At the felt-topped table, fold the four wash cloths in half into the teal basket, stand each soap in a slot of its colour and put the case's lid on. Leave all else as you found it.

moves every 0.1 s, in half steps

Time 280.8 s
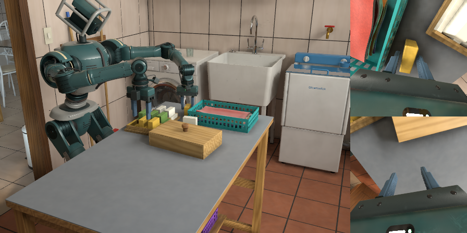C520 R460630608500600501585500448060e387590607 L512662721501600500403501522043e485594790

hold
L500498500500500500460
L500500500500500500460
L500500500500500500461
hold
hold
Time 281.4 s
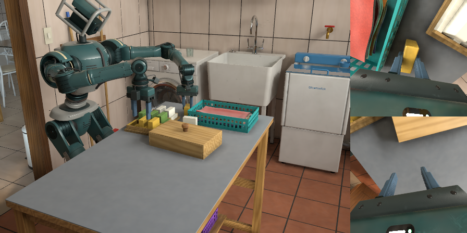C520 R460630608500600501585500448060e387590607 L512662721501600500403501522028e485594790

hold
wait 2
L500486500
L500472500
L500456500
L499444498e498472501
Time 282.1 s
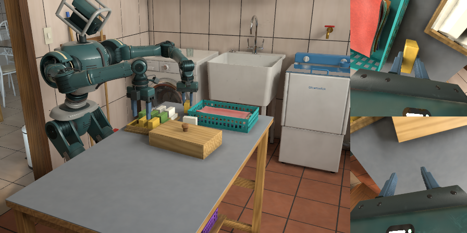C520 R460630608500600501585500448060e387590607 L512655721501600500403501522028e485592791

L492434495500502500500e497464502
L482432490499504503500
L469440484499504503500
L457456477500504500500
L451476472500504500500
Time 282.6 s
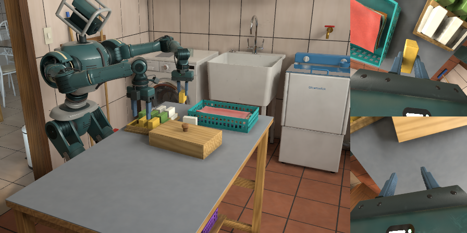C520 R460630608500600501585500448060e387591607 L504640717500600500403500526028e484584790

L452490469501506502500
L450498466501506502500
L448498462500506500500
L444498457498506501500
L442498454498506501500
